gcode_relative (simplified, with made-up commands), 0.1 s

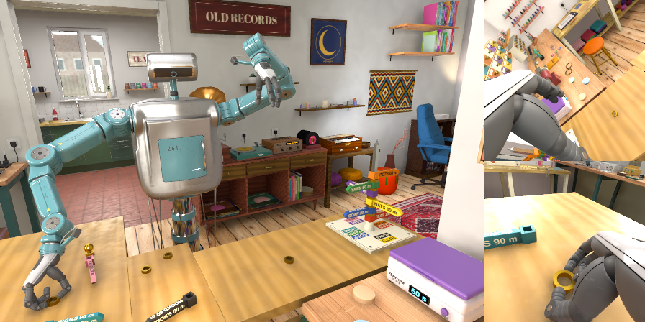R 539 -471 -3, 44 32 -84, 59 -81 0, 15, tips 17 25 106, 17 66 107, 7 43 73. L 468 229 495, 0 0 -100, -100 0 0, 96, tips 15 12 123, 21 -106 124, 4 -106 125. Base. Camera 1343 -247 559, -89 38 -26, 41 91 -3

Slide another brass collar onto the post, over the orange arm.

T1 G91 G1 X0.8 Y-0.4 Z9.7 A0.0 B0.0 C0.0 S9.8
T1 M100 (thumb) 0.1 -2.4 0.6
T1 M100 (index) 0.1 2.1 1.0
